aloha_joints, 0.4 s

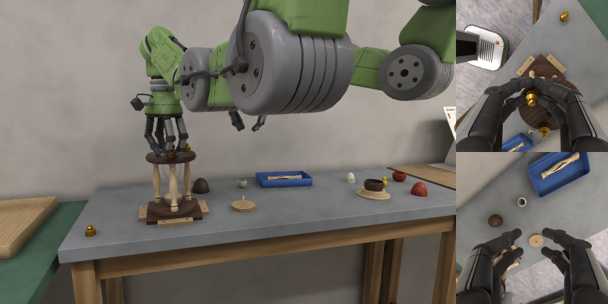R joints -2 15 74 23 122 146 -91, 593 -175 227, 0 1 -100, -82 -58 0, 32, tips 19 -24 146, 18 24 146, -18 24 146, -18 -23 146. L joints -8 4 71 38 62 -150 -94, 556 127 187, -1 0 -100, 96 28 -1, 0, tips 18 9 143, 18 -5 142, -18 -17 146, -18 17 146. Torso joints 822. Base. Camera -131 440 334, 79 -58 -20, -60 -80 -1
[-0.147, 0.074, 1.241, 0.661, 1.076, -2.610, -1.639, 0.00, 0.018, 0.009, 0.143, 0.018, -0.005, 0.142, -0.018, -0.017, 0.146, -0.018, 0.017, 0.146, -0.042, 0.265, 1.289, 0.401, 2.126, 2.549, -1.595, 0.26, 0.019, -0.024, 0.146, 0.018, 0.024, 0.146, -0.018, 0.024, 0.146, -0.018, -0.023, 0.146, 0.822, 0.000, 0.000, 0.000]

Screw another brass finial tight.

[-0.143, 0.094, 1.232, 0.650, 1.066, -2.596, -1.928, 0.17, 0.018, 0.021, 0.146, 0.018, -0.020, 0.146, -0.018, -0.020, 0.146, -0.018, 0.020, 0.146, -0.042, 0.265, 1.293, 0.399, 2.124, 2.553, -1.597, 0.26, 0.019, -0.025, 0.146, 0.018, 0.024, 0.146, -0.018, 0.023, 0.146, -0.018, -0.023, 0.146, 0.821, 0.000, 0.000, 0.000]
